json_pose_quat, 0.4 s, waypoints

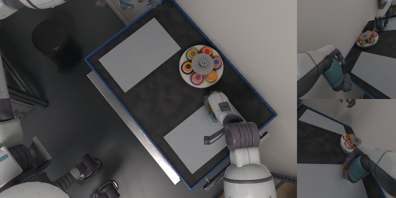R 758 -79 29, 0 0 -100, 52 85 0, 15, tips 21 40 153, 34 76 155, 9 75 154. L 773 376 155, 0 0 -100, -82 58 0, 25, tips 24 -27 133, 25 -90 135, 9 -54 93. Base. Camera 486 -25 1042, 10 13 -99, 77 -63 0
{"right": {"position": [0.758, -0.079, 0.029], "rotation": [0.002, 0.271, 0.963, -0.001], "gripper": 0.015, "thumb": [0.021, 0.040, 0.153], "index": [0.034, 0.076, 0.155], "middle": [0.009, 0.075, 0.154]}, "left": {"position": [0.773, 0.376, 0.155], "rotation": [0.003, -0.460, 0.888, 0.001], "gripper": 0.025, "thumb": [0.024, -0.027, 0.133], "index": [0.025, -0.090, 0.135], "middle": [0.009, -0.054, 0.093]}, "base": [0.000, 0.000, 0.000]}

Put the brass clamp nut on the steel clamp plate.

{"right": {"position": [0.758, -0.079, 0.041], "gripper": 0.000, "thumb": [0.022, 0.053, 0.149], "index": [0.033, 0.068, 0.153], "middle": [0.008, 0.070, 0.152]}, "left": {"position": [0.772, 0.376, 0.155], "thumb": [0.024, -0.026, 0.133], "index": [0.026, -0.090, 0.135], "middle": [0.009, -0.054, 0.092]}}
